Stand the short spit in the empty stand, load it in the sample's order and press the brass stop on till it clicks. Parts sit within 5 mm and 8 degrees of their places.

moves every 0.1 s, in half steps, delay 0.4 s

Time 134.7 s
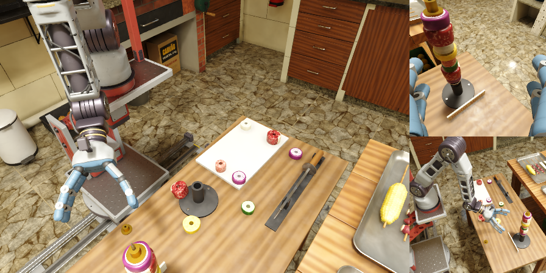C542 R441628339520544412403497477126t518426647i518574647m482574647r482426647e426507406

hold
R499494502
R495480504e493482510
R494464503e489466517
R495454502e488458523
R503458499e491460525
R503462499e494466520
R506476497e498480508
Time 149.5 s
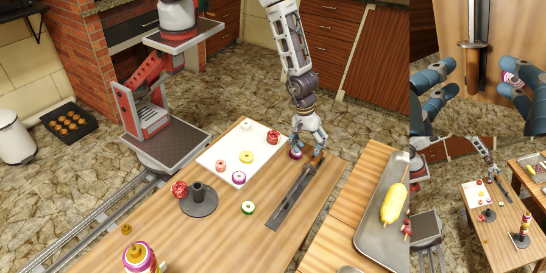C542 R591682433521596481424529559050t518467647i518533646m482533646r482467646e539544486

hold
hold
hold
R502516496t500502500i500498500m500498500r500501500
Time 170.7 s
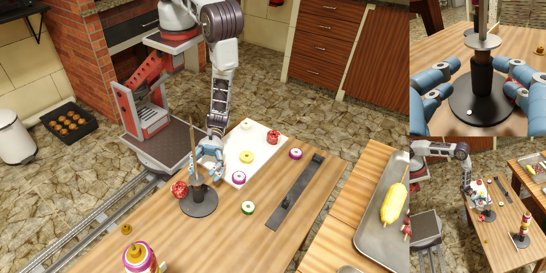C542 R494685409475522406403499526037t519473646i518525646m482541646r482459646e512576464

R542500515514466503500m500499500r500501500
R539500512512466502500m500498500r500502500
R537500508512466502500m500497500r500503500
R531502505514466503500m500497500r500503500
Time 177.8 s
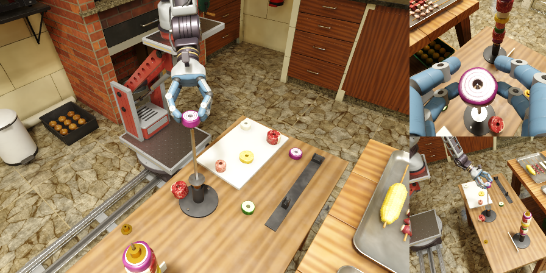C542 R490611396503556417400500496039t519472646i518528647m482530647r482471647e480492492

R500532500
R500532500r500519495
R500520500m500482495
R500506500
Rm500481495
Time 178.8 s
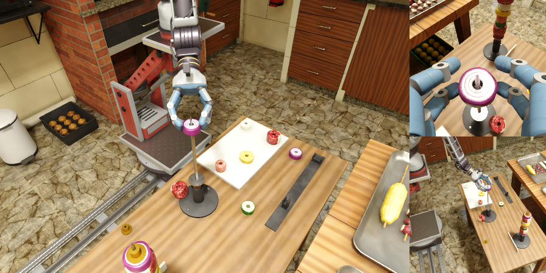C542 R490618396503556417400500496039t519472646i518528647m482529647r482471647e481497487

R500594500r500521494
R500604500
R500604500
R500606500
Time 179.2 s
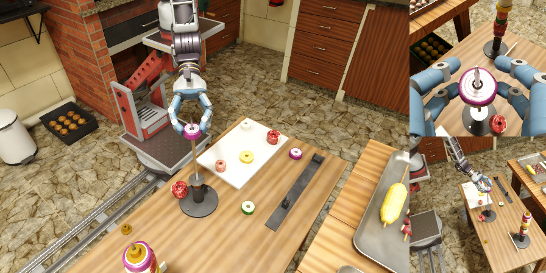C542 R490624396503556417400500496039t519472646i518528647m482529647r482471647e482501483

R500604500m500480494
R500594500r500522494
R499580502
R499560502
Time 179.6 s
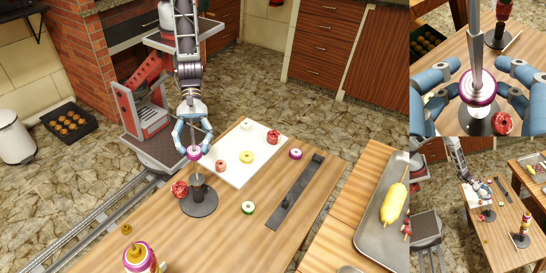C542 R490645396503556417400500496039t519472646i518528647m482529647r482471647e484518471

R500538500m500479494r500522493
R500518500
Rr500523493
hold
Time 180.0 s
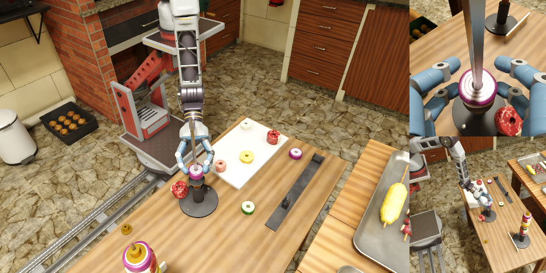C542 R490666396503556417400500496039t519472646i518528647m482529646r482471647e485537462

hold
hold
R502500501t500496500i500504500m500483495r500519494
R501498503t500492500i500507500m500487496r500515495
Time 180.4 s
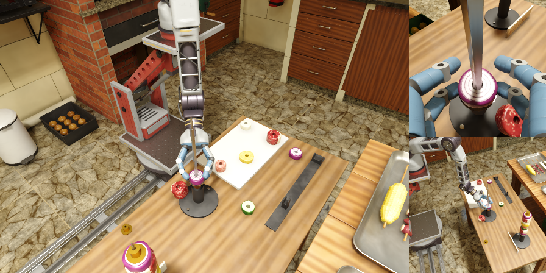C542 R490671396503556417400500496039t519472646i518528647m482529646r482471647e486542460

R499496511t500490500i500510500m500492497r500510496
R497494523t500489500i500512500m500497498r500505497
R497496544t500489500i500512500m500502499r500499499
R492500562501500498500t500490500i500511500m500508500r500492500
R475510561498496495500m500516501r500482502
R451522554494492490500m500516501r500482502
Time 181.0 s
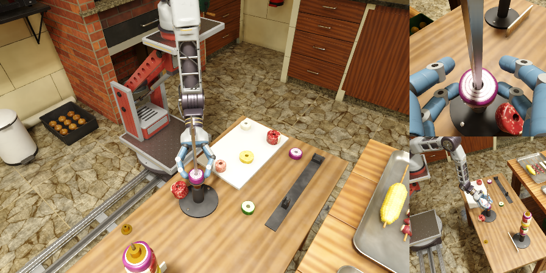C542 R489670397503556417400500496055t519464646i518535647m482530646r482471646e486541461

R435536534491488482500m500512501r500487501
R428544512488484476500
R436546489488484476500m500503500
R451544477489484478500
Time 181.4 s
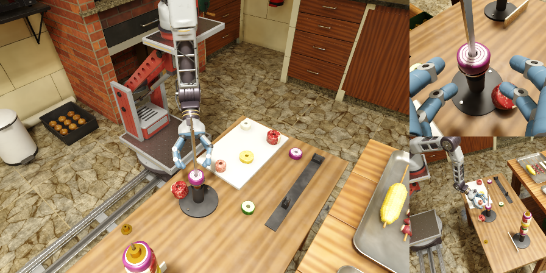C542 R486671410506555417400503494078t519453646i518547647m482539646r482462646e484541460

R468534474490488484500
R479524480493492487500
R490512488
hold
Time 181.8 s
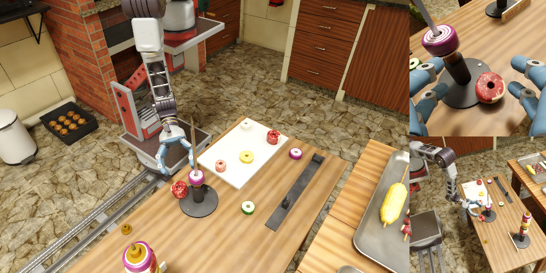C542 R473680411524545414403518483079t519452646i518548647m482548647r482453647e460555456

hold
hold
hold
hold
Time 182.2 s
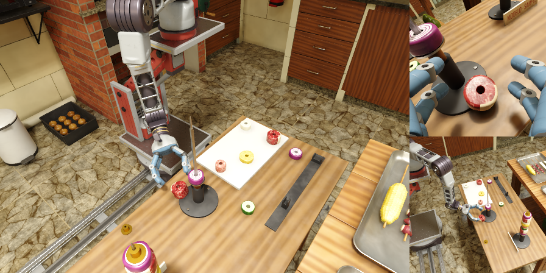C542 R469684407531539414406524477079t519452646i518548647m482548647r482453647e449565457

hold
hold
hold
R504516497t500503500i500498500m500498500r500502500
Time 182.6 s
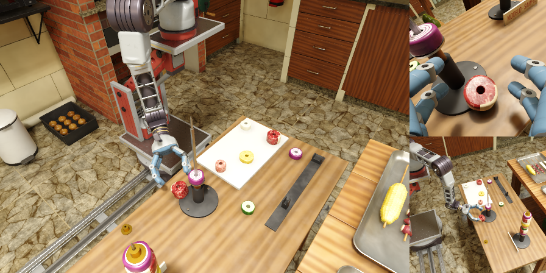C542 R469684407531540414406524477079t519452646i518548647m482548647r482453647e449565457

R506534492t500506500i500495500m500494500r500505500
R508544489t500509500i500491500m500491500r500509500
R507546488t500511500i500489500m500489500r500511500
R507540488t500511500i500488500m500489500r500512500
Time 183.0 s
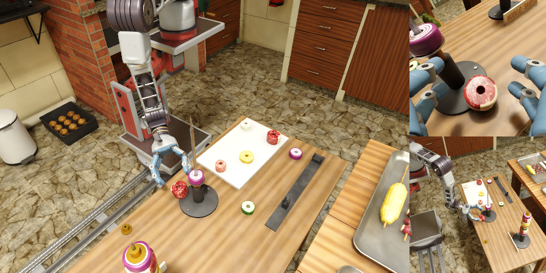C542 R469684407531540414406524477079t519452646i518548647m482548647r482453647e449565456

R505532491t500502500i500496500m500496500r500504500
R505518496t500506499i500491499m500490499r500509499
Rt500508498i500487497m500486497r500513497
R500500500t500510498i500486497m500485497r500515497
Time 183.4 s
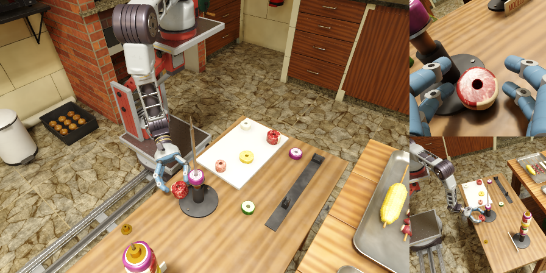C542 R471694405531540414406524477059t519463647i518538647m482538647r482462647e451573456

hold
Rt500496502i500507502m500498501r500502501
Rm500498501
R500496500r500502500
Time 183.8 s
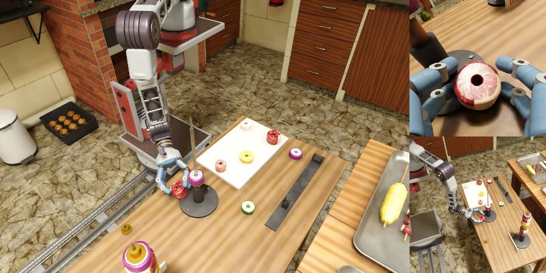C542 R472697404531540414406524477039t519472645i518527645m482533646r482467646e452578456

R500478504m500496500r500504500
R497456510m500495499
R496432516r500504499
R496418520501502503500m500494499r500505499
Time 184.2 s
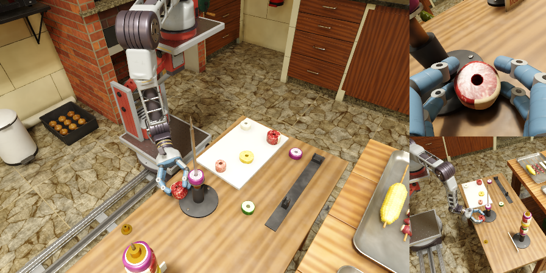C542 R471697404531540414406524477040t519471646i518527646m482534647r482467647e452577456

R495410522502504505500m500494499
R497406523503504506500r500506499
R504400522505504507500m500493499
R513398518504506509500r500507499
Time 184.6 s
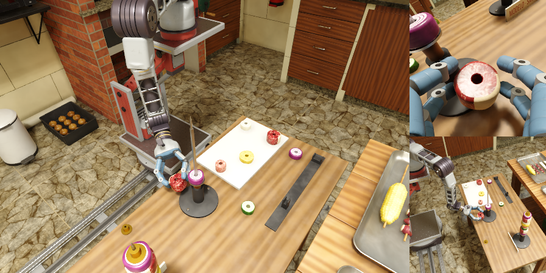C542 R471686407531540414406524478045t519470647i518531646m482533647r482467647e451569456

R521398511504506509500m500492499r500507498
R524400506504506509500
R528400503504506509500r500508498
R533400502506506510500m500492498
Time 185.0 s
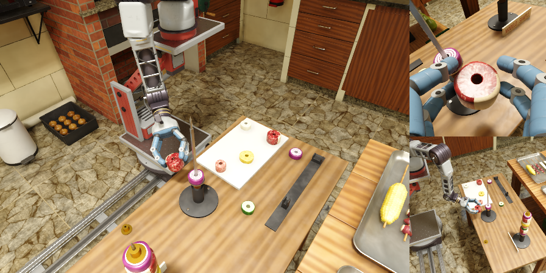C542 R471665412525544414404519482045t519470647i518531646m482533647r482467647e453546459

R534400500506508510500m500491498
R534400500504508509500r500509499
R534402500504506509500m500491498
R534402500504506509500
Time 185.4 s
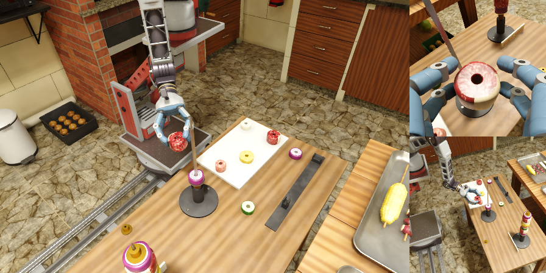C542 R476643413518549415402513487045t519470647i518531646m482533647r482467647e464521468

R531406501504506509500m500491498r500510498
R530412500504506509500
R523432499503504506500m500491499r500511498
R516456499503502504500
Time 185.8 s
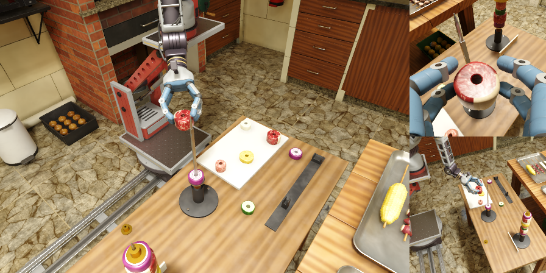C542 R483622413510553416400506492045t519470647i518531646m482532647r482467647e474499485

R507478499m500490499r500511498
Rr500512498
Rm500489498
Rr500512497
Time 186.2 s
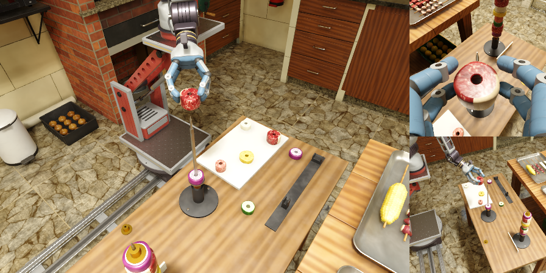C542 R489605413504556417400501496045t519470647i518531646m482532647r482467647e479485502

hold
Rr500512497
Rm500488497
R498500499r500512497
hold
Rm500488497r500513497
hold
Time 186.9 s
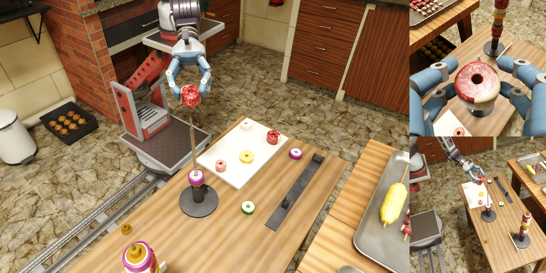C542 R489604413503556417400500496045t519470647i518531646m482532647r482468647e479483505

hold
R499498488496500495500m500487497
R500496475489500490500r500514497
R500496466486500484500
R500496462485500481500
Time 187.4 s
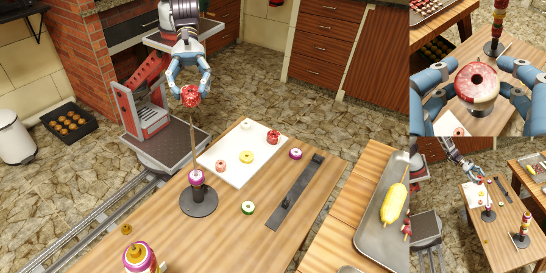C542 R489604413503556417400500496045t519470647i518531646m482532646r482468647e479483505

R500496457483500480500
R500498457482500482500m500487498
R499506463486500484500r500515497
R501516471490500485500
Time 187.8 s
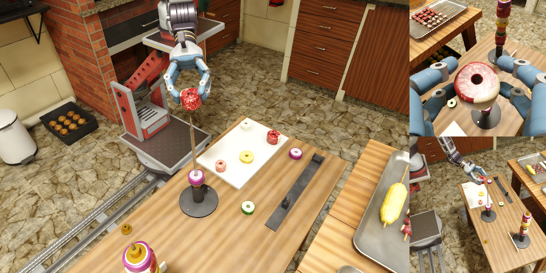C542 R489603407508549413400509496045t519470647i518531646m482532646r482468647e478485501

R500530482493500492500m500486497
R499542493
R500548500
R500536500r500515497
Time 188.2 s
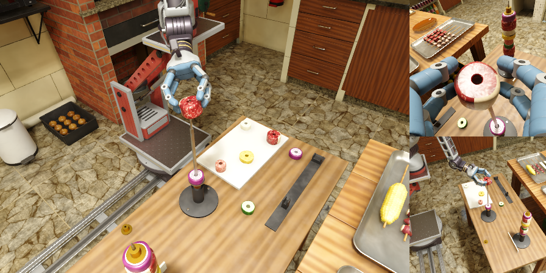C542 R489603398514538408402521494045t519470647i518531646m482532647r482468647e477491493

R499520502m500486497
hold
hold
Rm500485497
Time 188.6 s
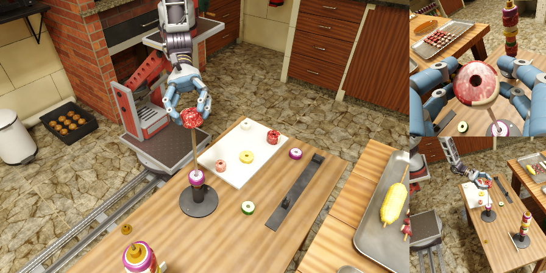C542 R489611397514535408403523494045t519470647i518531646m482532646r482468647e477499485

R500500500
R499506497
R498512495
R500516496r500516497
R500514500
R500510500
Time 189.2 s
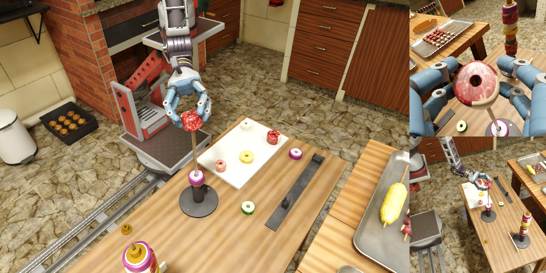C542 R489613397514535408403523494045t519470647i518531646m482532646r482468647e477500483

R500508500
hold
hold
R500504500m500486498r500517496
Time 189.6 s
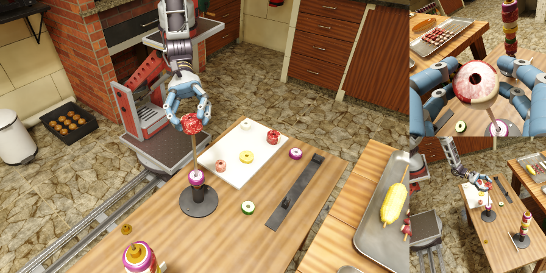C542 R489615396514535407403523494045t519470647i518531646m482531646r482468647e477503481

R500494500
R500484500
R500484500r500517496
hold
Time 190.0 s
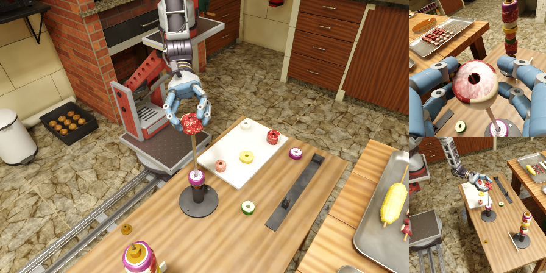C542 R489615396514535407403523494045t519470647i518531646m482531646r482468647e477503481

Rm500484497
hold
Rm500484496
R500500500498500499500
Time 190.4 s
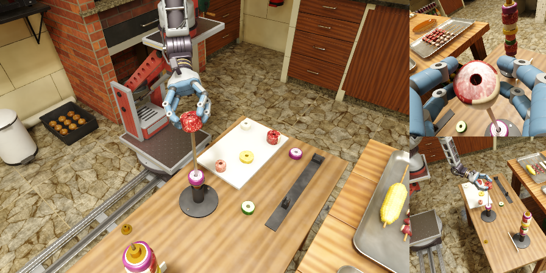C542 R489613396514535408403523494045t519470647i518531646m482532647r482469647e477501483

R502504501496500498500m500483496
R502508501495500497500
R500514500
R500518500496500498500m500483496
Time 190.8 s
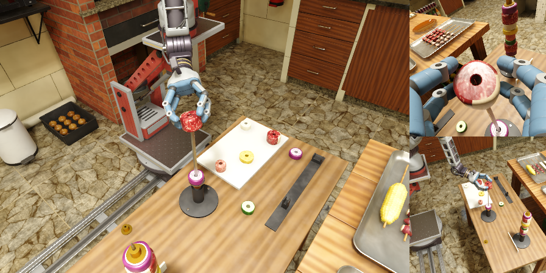C542 R489613396514535407403523494045t519470647i518531646m482532647r482469647e477501483

R500512500
hold
Rm500484496
hold
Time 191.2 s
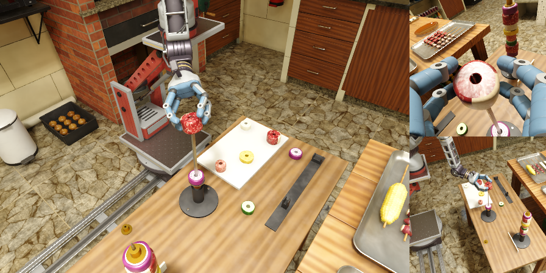C542 R489615396515532407403524493045t519470647i518531646m482532647r482469647e477503481

R500504500
R500494500r500518496
R500484500
R501484498
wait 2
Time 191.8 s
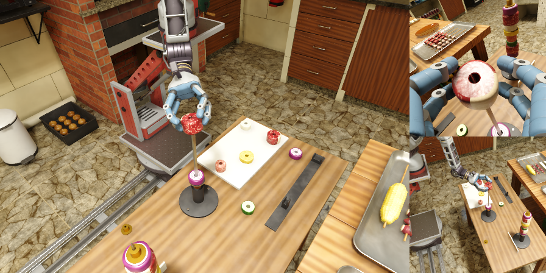C542 R489615396515531406403525493045t519470647i518531646m482531646r482468647e477504480

Rr500518496
R500502500496500500500
R497506501494500499500
R497514501494500499500m500484497
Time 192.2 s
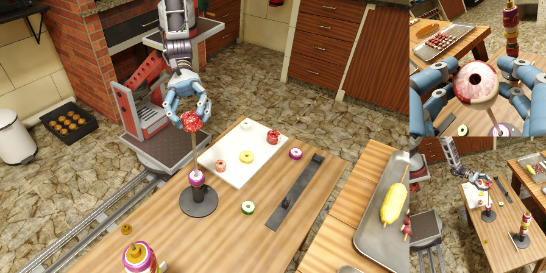C542 R489613396515532406403525493045t519470647i518531646m482531646r482468647e477502481

R499520502
R500516500498500499500
hold
hold
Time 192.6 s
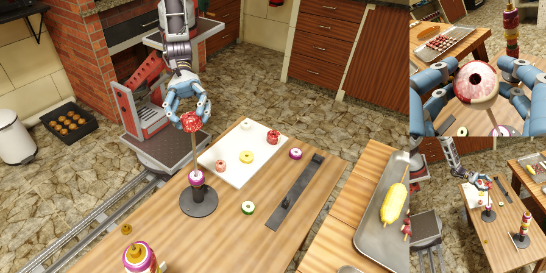C542 R489614396515529405403525492045t519470647i518531646m482531646r482469647e477504480

hold
R501494503r500519495
R500484504
R501484503
R500492500
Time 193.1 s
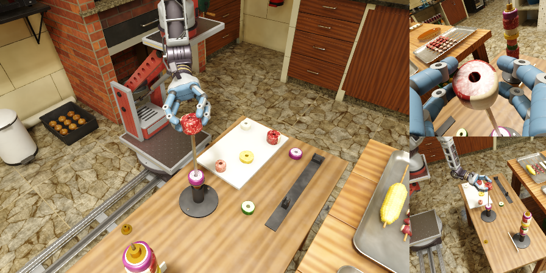C542 R489615396515527405404525492045t519470647i518531646m482531646r482468647e477506478

hold
hold
R500512500m500483496
R503522499
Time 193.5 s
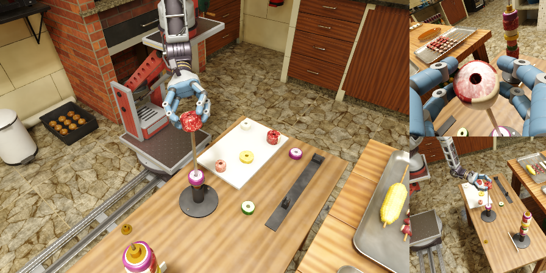C542 R489613397515528405404525492045t519470647i518531646m482532647r482469646e477504480

R503518499
hold
hold
hold
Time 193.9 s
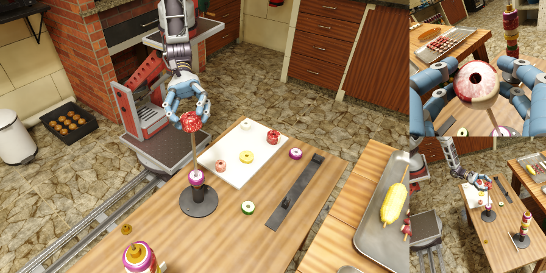C542 R489615397515527405404525492045t519470647i518531646m482532647r482469646e477505479

R501494498
R500484496
R500484496m500483496
hold
hold
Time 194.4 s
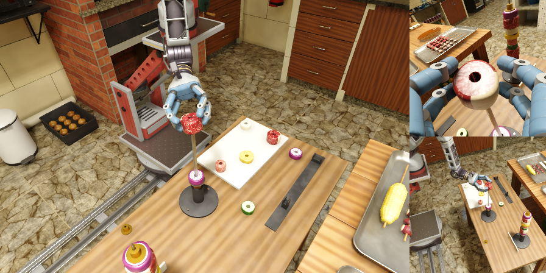C542 R489615397515527405404525492045t519470647i518531646m482531647r482469646e477506478

Rr500518496
R500500500
R500502500496500498500
R500504500494500499500
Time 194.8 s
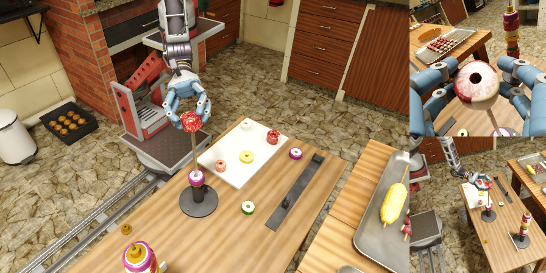C542 R489613396515528405404525492045t519470647i518531646m482531647r482469646e477504480

R500504500494500499500
R499506502494500499500
R500514500m500482496
R500518500
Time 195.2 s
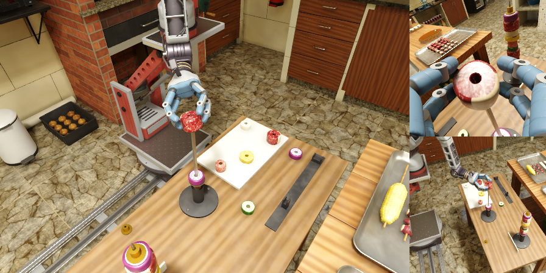C542 R489613396515526405404526491045t519470647i518531646m482531647r482469646e477505479

R500512500498500499500
hold
hold
hold
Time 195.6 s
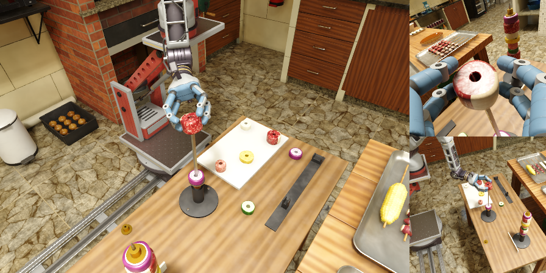C542 R489615396516523404404525490045t519470647i518531646m482531647r482469647e477508477

R500494504r500519495
R501484507
R500484504
Rr500519495
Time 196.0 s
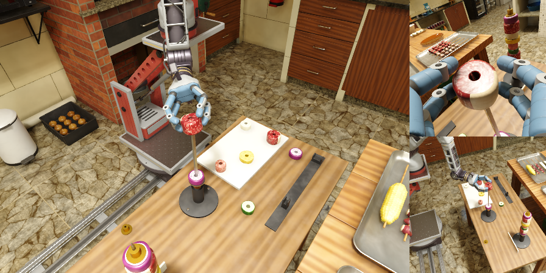C542 R489615396516522404404526490045t519470647i518531646m482531646r482468647e477509476

R500498500
hold
R500502500
R500512500
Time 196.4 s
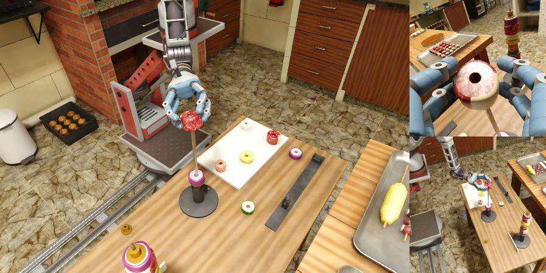C542 R489613397516522404404526490045t519470647i518531646m482531647r482469647e477507478

R500522500
R500518500
hold
Rr500520495
hold
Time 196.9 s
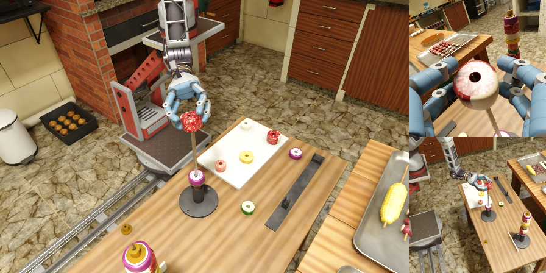C542 R489615397516522404404526490045t519470647i518531646m482531647r482469647e477507477

R500504500m500483496
R500494500
R499484497
R499484497
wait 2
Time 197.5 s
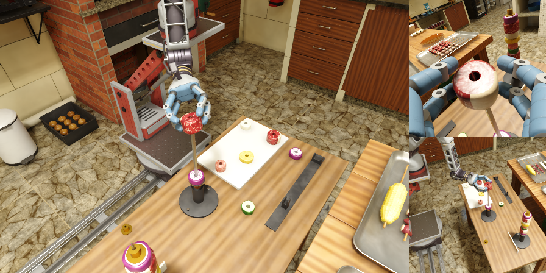C542 R489615397516522404404526490045t519470647i518531646m482531647r482469647e477509476

Rm500483495
R500502500
R500512500
R500522500
R502516501m500483496r500520494
R502508501
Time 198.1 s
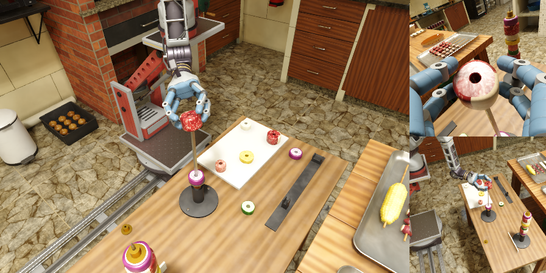C542 R489613397516522404404526490045t519470647i518531646m482531647r482469647e477507478

hold
hold
R500494500
R500484500
